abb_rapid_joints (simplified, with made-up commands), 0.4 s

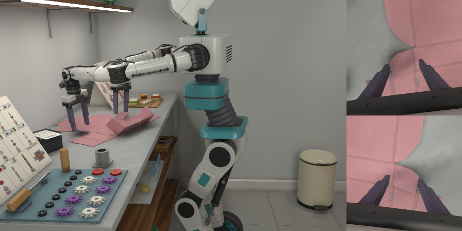R joints 86 18 -95 72 90 -77 67, 544 -53 43, 3 11 -99, -21 -97 -12, 77. L joints 80 28 -81 48 87 -87 7, 611 255 43, -3 -12 -99, -21 -97 12, 77. Torso joints 339. Base. Camera -322 1683 512, 30 -92 -25, -95 -30 -3
T_ROB_R: MoveAbsJ [85.6,17.5,-94.9,72.5,90.4,-76.5,67.1], v10, fine, tool0;
T_ROB_R: g_MoveTo 76.6;
T_ROB_L: MoveAbsJ [79.8,27.8,-80.6,48.3,87.0,-86.6,7.2], v10, fine, tool0;
T_ROB_L: g_MoveTo 76.9;
Set_torso [338.5];
Set_base [0.0,0.0,0.0];

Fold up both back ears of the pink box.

T_ROB_R: MoveAbsJ [83.5,17.2,-94.7,71.6,89.4,-74.3,66.5], v50, fine, tool0;
T_ROB_L: MoveAbsJ [77.9,27.4,-79.9,47.9,86.9,-85.0,6.8], v50, fine, tool0;
Set_base [-0.1,0.0,0.0];
